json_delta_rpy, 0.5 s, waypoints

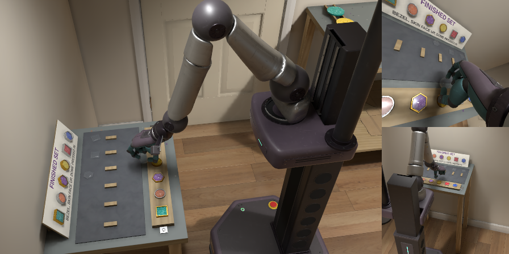R 514 -27 889, 0 -1 -100, 89 -45 0, 15, tips 17 26 106, 17 67 108, 7 45 64, -10 41 58, -22 41 52. Base. Camera 486 878 1917, -10 -71 -70, -99 15 -1

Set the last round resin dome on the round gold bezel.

{"arm": {"position": {"x": -41.4, "y": -13.3, "z": -8.5}, "rotation": {"roll": 0.3, "pitch": -0.1, "yaw": 1.0}, "grip": 0.00, "thumb": {"thumb_x": 0.1, "thumb_y": 3.1, "thumb_z": -1.5}, "index": {"index_x": 0.4, "index_y": -4.9, "index_z": -1.8}, "middle": {"middle_x": 0.0, "middle_y": 0.1, "middle_z": 0.0}, "ring": {"ring_x": -0.1, "ring_y": -0.6, "ring_z": 0.6}, "little": {"little_x": 0.6, "little_y": -0.8, "little_z": 0.5}}, "base": {"forward": -0.1, "left": 0.2, "turn_left": 0.0}}
